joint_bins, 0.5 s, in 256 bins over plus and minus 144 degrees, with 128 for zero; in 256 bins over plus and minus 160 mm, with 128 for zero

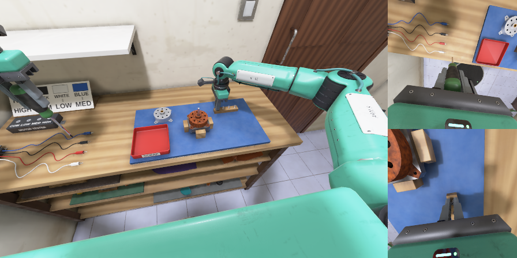R joints 87 39 -94 85 -92 84 -44, 664 -230 52, 0 0 -100, 100 1 0, 8. L joints 109 64 -83 111 -73 109 49, 492 348 302, 0 0 -100, -2 -100 0, 29. Torso joints 559. Base. Head -10 50. Camera 131 -13 545, 63 -11 -77, -17 -98 0

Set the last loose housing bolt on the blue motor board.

128 128 128 128 128 128 128 207 128 128 128 128 128 128 128 0 128 128 128 128 128 128
